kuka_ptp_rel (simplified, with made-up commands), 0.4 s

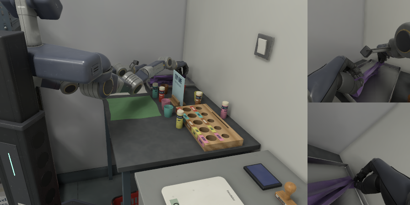R joints 9 75 27 22 -37 -28 0, 831 -428 919, 40 -32 -86, 85 -20 48, 1, tips 13 40 125, 21 52 126, 4 59 124, -13 49 122, -28 51 109. L joints -28 69 -29 25 12 -17 57, 719 -260 923, 30 -70 -64, -91 -1 -41, 0, tips 16 -41 122, 21 -56 125, 4 -54 124, -12 -51 122, -28 -52 109. Torso joints 483. Base. Camera -693 -636 1451, 87 22 -44, 26 -96 3

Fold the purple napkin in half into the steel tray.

R: PTP_REL {A1 0.28, A2 0.33, A3 -1.53, A4 -0.53, A5 -4.92, A6 -5.11, A7 6.12}
R: GRIP(0.0)
L: PTP_REL {A1 0.43, A2 0.41, A3 -3.04, A4 -0.26, A5 14.49, A6 -1.12, A7 -11.41}
L: GRIP(0.5)
